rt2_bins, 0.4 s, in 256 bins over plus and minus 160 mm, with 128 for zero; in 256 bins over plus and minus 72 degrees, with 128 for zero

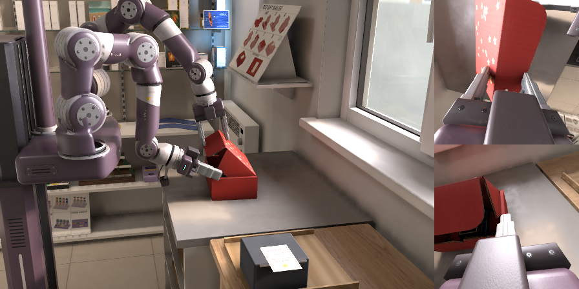R 428 -124 89, 91 -6 -42, -7 -100 -1, 0. L 448 12 158, 21 -2 -98, -97 7 -21, 67. Base. Camera 178 -1361 598, 19 93 -31, 98 -20 1

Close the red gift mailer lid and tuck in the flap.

0 128 128 128 128 128 128 255 133 128 126 128 130 128 75 128 128 128
